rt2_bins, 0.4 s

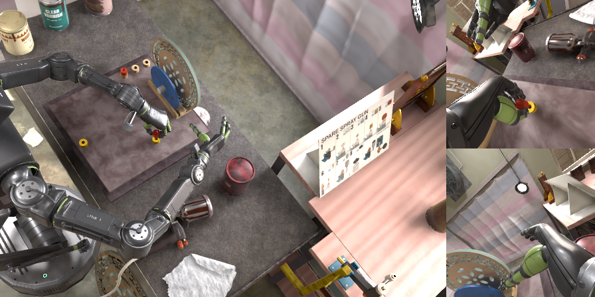R 663 -251 1073, 39 89 -24, 92 -38 9, 96, tips 15 -12 123, 21 106 124, 4 106 125, -13 107 122, -28 104 102. L 527 -129 937, 0 1 -100, -73 69 0, 19, tips 15 -30 124, 21 -64 126, 4 -65 125, -12 -60 122, -28 -61 110. Base. Camera 39 -782 2452, 39 27 -88, 79 -59 17

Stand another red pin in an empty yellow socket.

0 128 128 128 128 128 128 0 128 128 128 128 128 128 128 128 128 128 128 128 128 128 128 128 127 116 128 128 128 243 128 129 128 128 127 128 128 127 128 128 128 128 128 128 128 128 128 128
